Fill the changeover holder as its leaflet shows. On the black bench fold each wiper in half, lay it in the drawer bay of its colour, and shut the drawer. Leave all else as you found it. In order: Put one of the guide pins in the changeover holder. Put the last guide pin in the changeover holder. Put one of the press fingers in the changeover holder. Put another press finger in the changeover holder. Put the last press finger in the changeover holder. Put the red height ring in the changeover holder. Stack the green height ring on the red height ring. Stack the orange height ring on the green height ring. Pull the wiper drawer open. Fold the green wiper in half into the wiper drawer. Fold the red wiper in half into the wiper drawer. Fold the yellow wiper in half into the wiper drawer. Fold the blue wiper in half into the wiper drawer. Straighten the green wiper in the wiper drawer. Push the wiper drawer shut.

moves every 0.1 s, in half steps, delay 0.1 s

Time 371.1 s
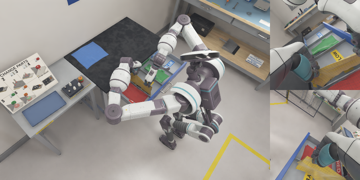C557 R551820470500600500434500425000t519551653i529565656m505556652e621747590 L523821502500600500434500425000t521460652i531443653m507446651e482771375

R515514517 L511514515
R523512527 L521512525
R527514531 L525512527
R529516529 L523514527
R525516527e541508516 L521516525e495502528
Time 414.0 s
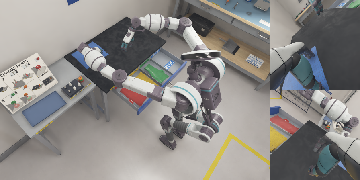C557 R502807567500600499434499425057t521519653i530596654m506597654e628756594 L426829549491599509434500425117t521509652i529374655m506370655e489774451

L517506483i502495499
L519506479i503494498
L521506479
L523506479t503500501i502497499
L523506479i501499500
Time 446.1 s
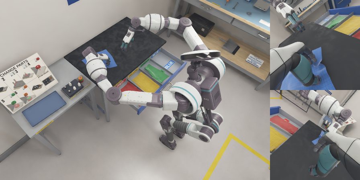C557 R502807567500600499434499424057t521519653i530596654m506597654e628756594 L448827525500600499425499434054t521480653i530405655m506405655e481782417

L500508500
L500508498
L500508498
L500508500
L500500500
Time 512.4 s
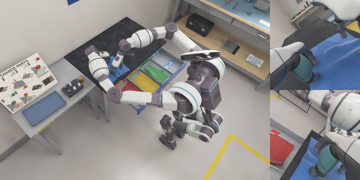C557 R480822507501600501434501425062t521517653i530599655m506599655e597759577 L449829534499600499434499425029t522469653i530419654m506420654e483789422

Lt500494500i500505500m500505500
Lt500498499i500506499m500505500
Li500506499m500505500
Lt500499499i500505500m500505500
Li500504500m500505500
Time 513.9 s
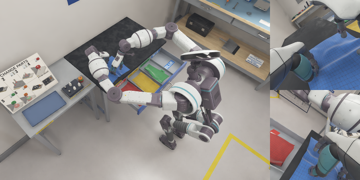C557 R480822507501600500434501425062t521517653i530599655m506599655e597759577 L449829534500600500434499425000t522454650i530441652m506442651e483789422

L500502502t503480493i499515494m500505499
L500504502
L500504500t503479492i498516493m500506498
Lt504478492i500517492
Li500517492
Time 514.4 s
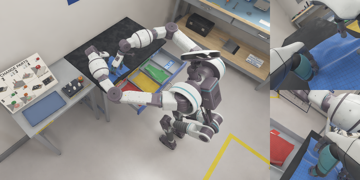C557 R480822507501600501434501425062t521517653i530599655m506599655e597759577 L449829534499600500434499425000t520453651i530442653m506445652e483789422

Lt504478492m501504498
L500500500t504477491
hold
hold
L500494500
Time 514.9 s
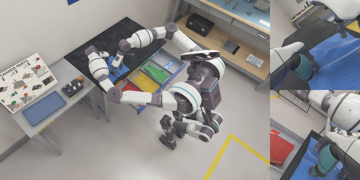C557 R480822507501600500434501425062t521517653i530599655m506599655e597759577 L449829534499600499434499425000t520453651i529442653m506445652e483789422

L500490500
L500484500
L500484500
L500484500
L500492500
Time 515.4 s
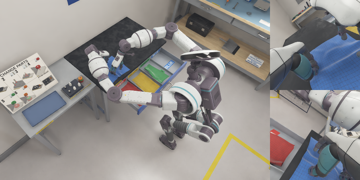C557 R480822507501600500434501425062t521517653i530599655m506599655e597759577 L449826534499600500434499425000t520453651i529442653m506445652e482788422

Li500513492m500500497
hold
Rt500506500i500496500m500496500 L500500500t504482493i501509495m500498499
Rt500508500i500493500m500493500 L500498498t503499498i503497499m500487502
R500502498i500490500m500490500 L502498498t502518502i502481502m498474504
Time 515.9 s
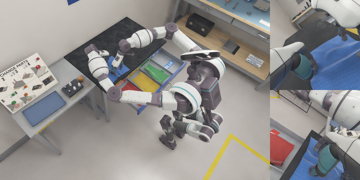C557 R480822507501600500434501425058t521519653i530597655m506598655e597759577 L449825534499600500434499425000t520450650i529439653m506441651e482787422

Rt500505500i500495500m500495500 L502496496t500525503i501471502m499471503
R500504496t500504500i500495500m500495500 L502496496m500480502
R500504496t500499500i500499500m500499500 L502496494i501486500m501491500
R500506494t500506499i500494499m500497499 L504498494t500503500
R498504496t500501500i500499500m500499500 L504498494
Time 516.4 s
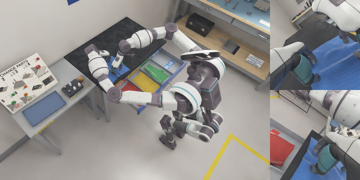C557 R480823507501600501434501425043t521526653i530589655m506589655e596759577 L450824533499600500434499425044t520474653i531410655m505411655e482787421

R498504496t500505499i500497499m500498499 L504498494t501500500i499500500
R500504498t500499500i500502500m500500501 L502500494
R500506496 L502502494t501499500i499501500
R500506498 L502504492
R500506498 L502504492i500501500
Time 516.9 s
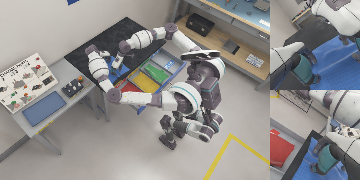C557 R480824506501600501434501425039t521528653i530588654m506588655e596759576 L451824532499600500434499425044t521474653i530410655m505411655e482788419

R500506498 L502504494
R500506498 L502504496
R500506500 L502506498
R500506500 L500506500
R498506500 L500506500
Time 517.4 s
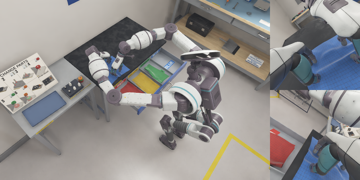C557 R480826505501600500434501425040t521528653i530588654m506588655e596760576 L452826530499600499434499425043t521474653i530411655m505411655e482789417

L500506500
R500504500
L500502500
hold
hold
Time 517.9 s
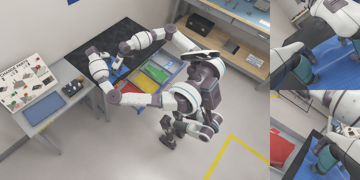C557 R480827505501600500434501425040t521528653i530588654m506588655e596761576 L452827530499600500434499425043t521474653i530411655m505411655e482789417

hold
R500502500498500502500 L500504500
R500508500 L500510500502500498500
R500512502 L500514502
R500514502 L500514500
R500512500 L500512500
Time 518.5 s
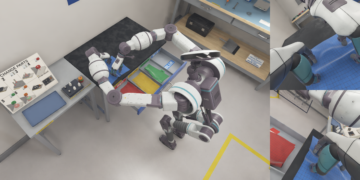C557 R480828505500600500434500425040t521528653i530588654m506588655e596763577 L452829531500600500434501425043t521474653i530411655m505411655e482790417

R500510500 L500510500
Rm500500499
L500508500
R500508500t501500500 Lt500500501
R500506500
Rt501503500i500499500 L498506500
Rt501507499i500496500m500498500
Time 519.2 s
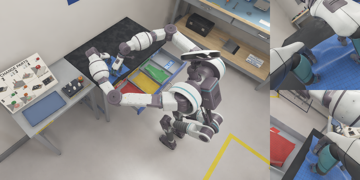C557 R480829505500600500434500425040t521528653i530588654m506588654e596763577 L452829530500600500434500425042t521473653i530411655m505411655e482791417

Rt501512498i500493499m500496499
hold
Rt500506499
Rt500500501i500498500m500499501 L500506500
Rt500497501 Lt500501500
Rt500496501
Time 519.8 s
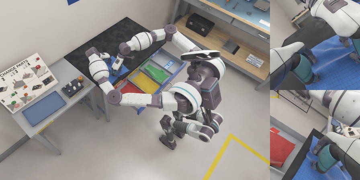C557 R480829505499600499434499425025t522538652i530584654m506584654e596764577 L452829530500600500434500425042t521473654i530411655m505411655e482791417

Rm500499500
L500506500500498500500
Rt500497501i500500501 L500506500498498502500
hold
hold
hold
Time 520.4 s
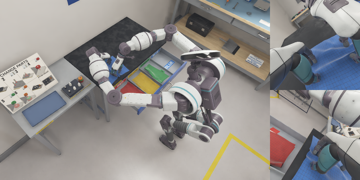C557 R480829505499600499434499425029t522534653i530584655m506583654e596764577 L452829531499600499435499424042t521473654i530411655m505411655e482790417

hold
L498508500
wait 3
Rt500505499i500496499m500497500 L500506500t500496500i500504500m500504500
Rt501515497i500489497m500494499 Lt500494500i500505500m500505500
Rt502525492i500483494m500491497 Li500506500m500505500
Rt502525492i500482494m500491497 Lt500494500i500506500m500505500
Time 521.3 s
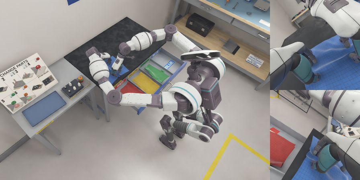C557 R480829505500600499434499425017t522541651i530578653m506579654e596764577 L452829531499600500435499424036t521470654i530412655m505414655e482791417

Ri500488497m500493498 Lt500495500i500507500m500505500
Lt500495500i500502500m500505500
R498504500t502510496i499490497m500496499 Lt500495500m500505500
R498506500t502511496i499490496m500496499 Lt500495500i500501499m500505500
R500506500t502511496i499489496m500496499 L496506498t500495500m500505500
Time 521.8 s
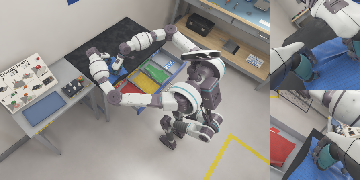C557 R480829505500600499434499425000t522555647i530569652m506571651e596764577 L452829531499600500435500424025t522463654i530413656m505422655e482791417

Rt502512496m500497500 Lt500494500m500505500
Ri500488496m500497500 Lt500494500m500506500
Rt503513496i500487496m500497500 Lt500494500m500506500
Rt503513495m500496499 Lt500493499m500506500
Rt503514494i500486495m500496499 Lt499492499m500506500
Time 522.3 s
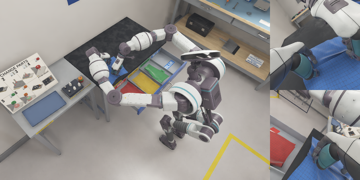C557 R480829505500600500434499425000t522556649i529569653m506568652e596764577 L451829530499600499435499424016t522459655i530415655m505430655e482790417

Rt503515494m500496499 Lt500491499m500506500
R498506500i500485494 Lm500506500
Rt502516494m501496499 Lt500492499m500505500
Lt500490499
Rt502516493i498485494m501496498 Lt501485495i500508498m501504497
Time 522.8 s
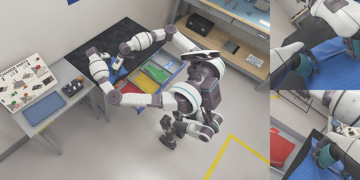C557 R480829505500600500434499425000t522556649i531568653m506566652e596764577 L451829530499600499435499424007t522453655i530415655m505438655e482790417

R500506502t502517493i498484494m500495498 Lt502474490i500515496m501508495
Lt503467485i500520494m501512493
hold
Ri499483493m500495498 Lt501474488
Rt503518492
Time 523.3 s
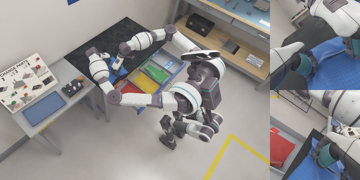C557 R480829505499600500434499425000t522557650i530568654m506565652e596763577 L452829530499600499435499424000t524444652i530425652m504440654e482790417

R500506500m500495498 L500506502m503509496
Lt501475488
hold
Rm501495498 L498506500m502509495
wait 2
Ri500482493
hold
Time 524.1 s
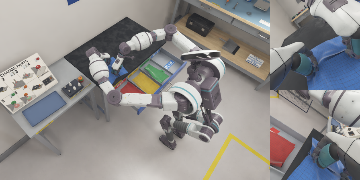C557 R480829505499600500434499425000t521557650i530568654m506565653e596763577 L452829530499600499435499424000t525443652i530425652m506439655e482791417

hold
Rm500495497
hold
hold
R500506502
hold
hold
R500506500
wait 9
R500502500 L500502502
R500498500 L500498502
R500494500 L500492500
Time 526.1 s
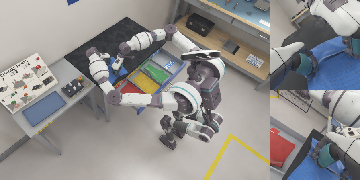C557 R480828505500600500434499425000t521557649i531567654m506562651e596763577 L452829530499600499435499424000t525443652i530425652m506439655e482791417

R500490500 L500488500
R500484500t503518492 L500484500
R500480500 L500482500
R500480502 L500480500
R500482500 L500482500
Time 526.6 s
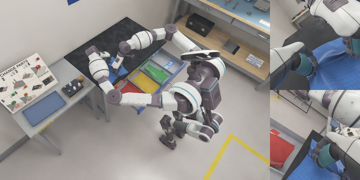C557 R480825505500600500434500425000t521558650i531568654m506562651e596762577 L452825530499600499435499424000t525443652i530425652m506439655e482789417

R498482500 L500484500
R498484500 L500486500
L500490500
hold
hold
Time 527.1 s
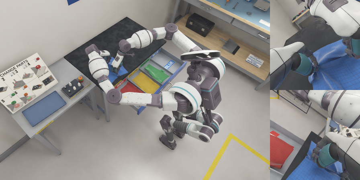C557 R480821505500600500434499425000t521558650i531568654m506562651e596760577 L452821530499600499435499424000t525443652i530425652m506439655e482788418

R500500500t503516493i499484493m500497499 L500500500
Rt502509496i499489496m500500501
Rt501502499i499494498m500502502
Rt500495501i499498500m500504502
Rt499492502i500501500m499505502
hold
Ri500501500m500502501
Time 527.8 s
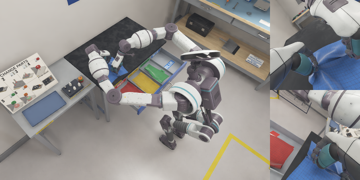C557 R480821505500600500434500425000t521553651i531568655m506566653e596760577 L452821530499600499435499424000t525443652i530425652m506439655e482788418

Rt501509497i499493498m501497499
Rt503521492i499485494m501493497
Rt500496502i500499501m500498501
Rt500495502i500500501m500499501
Rt500495502
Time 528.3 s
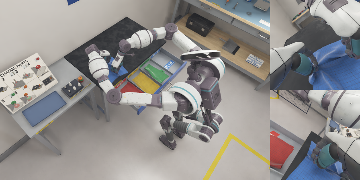C557 R480821505500600500434500425000t520554650i531566654m506564653e596760577 L452821530499600499435499424000t525443652i530425652m506439655e482788418

Rt500499501
Ri500499500
Rt501500499i500498499m500499499
Rt502511495i499490496m500496498
Rt504522491i499483493m501492496
Rt504526489i498482492m501492496
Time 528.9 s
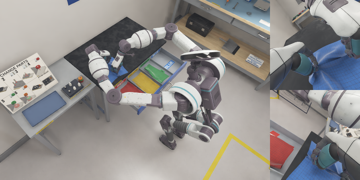C557 R480821505500600500434500425000t521551651i531564654m506563653e596760577 L452821530499600499435499424000t525443652i530425652m506439655e482788418

Rt503517494i498488495m500495498
Rt502509497i499493497m500498499
Rt502501499i502497499m500501500
Rt501496500i501501500m500502501
hold
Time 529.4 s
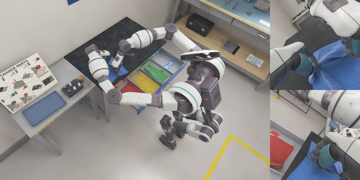C557 R480821505500600500434500425000t520552651i531564654m506562653e596760577 L452821530499600499435499424000t525443652i530425652m506439655e482788418

Ri500501500
hold
Rt502510497i500493498m500497499
Rt503521492i499485494m501493497
Rt504525490i499483493m501492496
Rt502516494i499489495m500496497
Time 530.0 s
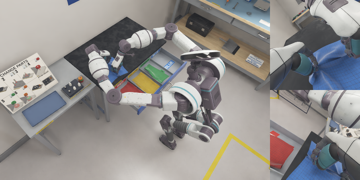C557 R480821505500600500434500425000t520552650i531563654m506562653e596760577 L452821530499600499435499424000t525443652i530425652m506439655e482788418

Rt501507497i498495498m500498499
Rt500499500i496501500m500501500
Rt500494501i498503501m500502501
Ri499503501
hold
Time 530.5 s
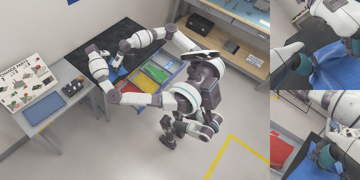C557 R480821505500600500434500425000t520552650i531563654m506563654e596760577 L452821530499600499435499424000t525443652i530425652m506439655e482788418

Rt501500500i500499500m500499500
Rt502513496i499491496m500496498
Rt503523491i499484493m501492496
Rt503524491i499484493
Rt502514495i498490496m501496498
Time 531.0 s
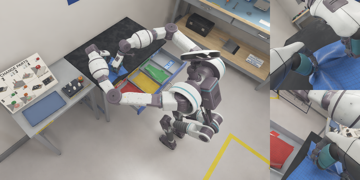C557 R480821505500600500434500425000t520553650i533562654m506561653e596760577 L452821530499600499435499424000t525443652i530425652m506439655e482788418

Rt501505498i496498499m500498499
Rt500497501i496504501m499500500
Rt501493502i499504502m499501501
Rt501493501i500503501
Rt501494501
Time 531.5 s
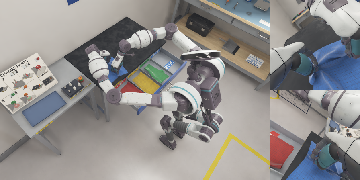C557 R480821505500600500434500425000t519552650i532564655m505563654e596760577 L452821530499600499435499424000t525443652i530425652m506439655e482788418

Rt500499500
Rt502512497i499492497m501496498
Rt503523492i499485494m501493496
Rt503523490i498484492m501492495
Rt502514494i498490495m501495497
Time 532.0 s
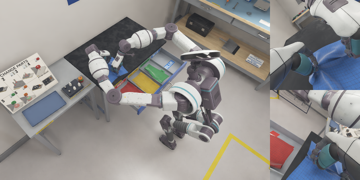C557 R480821505500600500434500425000t520554650i534561654m505562654e596760577 L452821530499600499435499424000t525443652i530425652m506439655e482788418

Rt501504498i497497499m501498499
Rt501497501i498502501m500501500
Rt500493502i499504502m500502501
hold
hold
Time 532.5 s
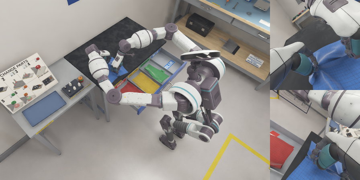C557 R480821505500600500434500425000t519552650i532564655m505564654e596760577 L452821530499600499435499424000t525443652i530425652m506439655e482788418

Rt501499501i499499500m500499500
Rt502512496i499491496m500496498
Rt504523492i498484493m500492496
Rt504524490i498484492m501492496
Rt503515494i498490495m501495497
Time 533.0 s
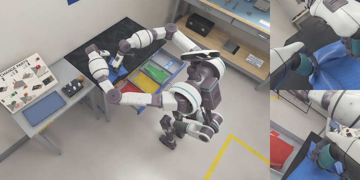C557 R480821505500600500434500425000t520554650i533561654m505562653e596760577 L452821530499600499435499424000t525443652i530425652m506439655e482788418

Rt501506498i497496498m501498499
Rt500498500i497501500m500501500
Rt500493501i498503501m500502501
Rt500494501
hold
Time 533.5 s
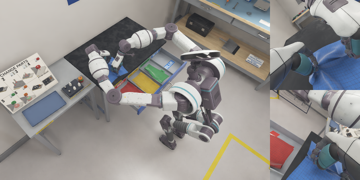C557 R480821505500600500434500425000t519552650i532564654m506564654e596760577 L452821530499600499435499424000t525443652i530425652m506439655e482788418

hold
Rt502510497i499493497m500496498
Rt503521492i499486494m500493496
Rt504525490i499483492m501491495
Rt503515495i499489496m501495498
Rt501505498i496497499m501498499
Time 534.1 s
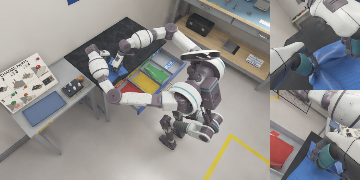C557 R480821505500600500434500425000t520555649i535560653m505562653e596760577 L452821530499600499435499424000t525443652i530425652m506439655e482788418

Rt500495501i496505502m500500501
Rt500491503i497506502m499501501
Ri500505502m499501501
Rt500492502
Rm500501500
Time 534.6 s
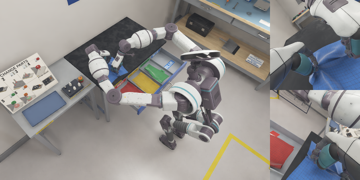C557 R480821505500600500434500425000t518555649i532562654m505563654e596760577 L452821530499600499435499424000t525443652i530425652m506439655e482788418

Rt500497501
Rt502510497i499492497m501497498
Rt504522492i498485493m501493496
Rt504525490i498483492m501492496
Rt503518493i498488494m501494497
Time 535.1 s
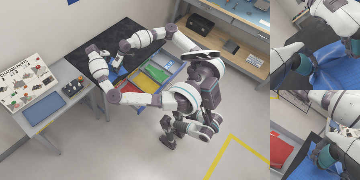C557 R480821505500600500434500425000t519553650i533561654m505563654e596760577 L452821530499600499435499424000t525443652i530425652m506439655e482788418

Rt502509497i496496498m501496499
Rt501498501i496504502m500498500
Rt500491503i497507503m500501501
Rt500490502i500505502
Rm500501500
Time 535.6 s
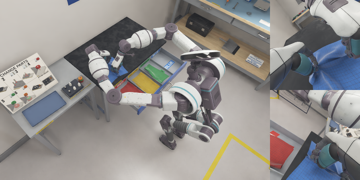C557 R480821505500600500434500425000t518558649i532560654m505564655e596760577 L452821530499600499435499424000t525443652i530425652m506439655e482788418

Rt501491502i501504502
hold
Rt501502500i500498499m500499499
Rt502515495i499489495m501495497
Rt504525490i498483491m501491495
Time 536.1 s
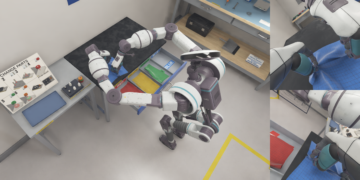C557 R480821505500600500434500425000t519549650i533564655m505565655e596760577 L452821530499600499435499424000t525443652i530425652m506439655e482788418

Rt503520492i498487493m501493496
Rt502510497i497495498m500496499
Rt501498501i497504502m501498500
Rt500492503i497507503m500501501
Rt500490503i499506503
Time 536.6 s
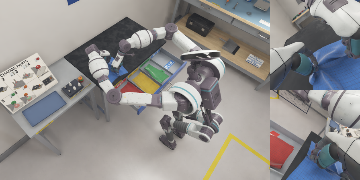C557 R480821505500600500434500425000t519559648i534559653m504564654e596760577 L452821530499600499435499424000t525443652i530425652m506439655e482788418

Ri500505502m500501500
hold
Ri500499499
Rt500496500i501505501m500503500 L500498500
Rt500486501i501517503m500514501 L500496500
